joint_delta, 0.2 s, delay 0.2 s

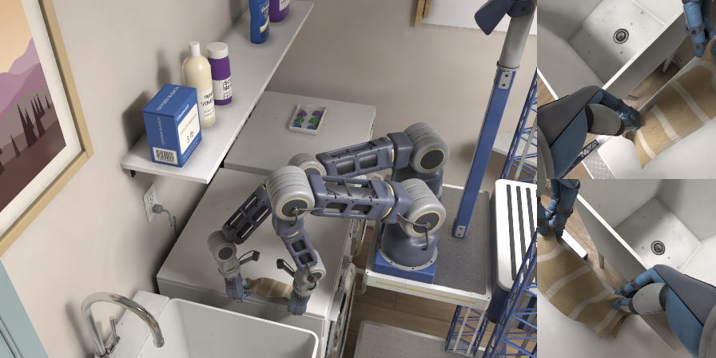R joints -28 88 22 43 -15 61 -49, 651 218 29, -20 -57 -80, -11 82 -56, 2, tips 12 32 106, 18 45 106, 3 47 105, -11 46 102. L joints 31 64 7 136 5 -28 61, 500 218 30, 17 -60 -78, -4 -80 60, 0, tips 13 -33 105, 20 -43 106, 3 -45 105, -11 -46 102. Torso joints 734. Camera 259 1223 1377, 23 -73 -64, -96 -29 -1

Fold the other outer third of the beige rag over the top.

R500501500499500501500498t503524489i498483493m501493498r501498499 Lt502477489i496516493m500505498r500501500
